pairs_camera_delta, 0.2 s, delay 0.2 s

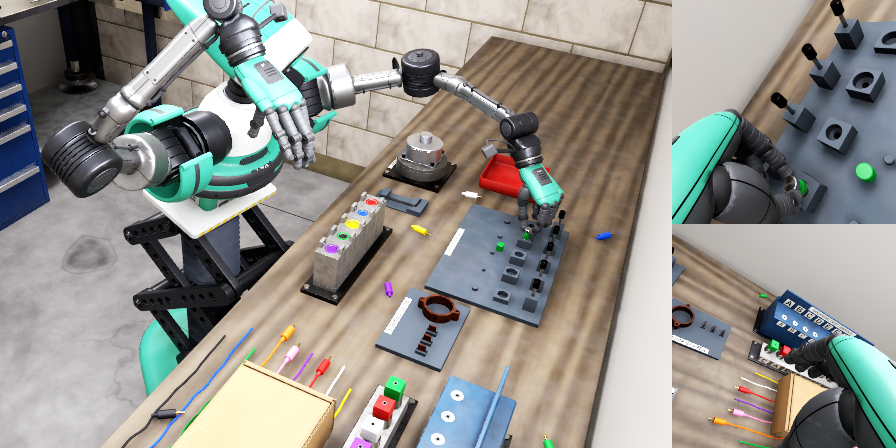R -88 -126 1052, -7 82 57, 78 40 -48, 96, tips 15 -12 123, 21 106 124, 4 106 125, -13 107 122, -28 104 102. L 419 8 1447, -7 82 57, -56 -51 66, 3, tips 15 -34 124, 16 -59 126, 7 -44 71, -10 -40 63, -21 -40 56. Base. Camera 1744, 7 -82 -57

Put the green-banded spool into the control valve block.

R: position x=+0 y=+0 z=+0 thumb thumb_x=+0 thumb_y=+0 thumb_z=+0 | L: position x=-14 y=-29 z=-27 rotation rx=-0.2 ry=+1.8 rz=+1.3 grip=-2 thumb thumb_x=+1 thumb_y=-13 thumb_z=-4 index index_x=+2 index_y=+12 index_z=-4 middle middle_x=+0 middle_y=+0 middle_z=-4 ring ring_x=+0 ring_y=+0 ring_z=-4 little little_x=+0 little_y=-1 little_z=-3 | base forward=+0 left=+0 turn_left=+0.0
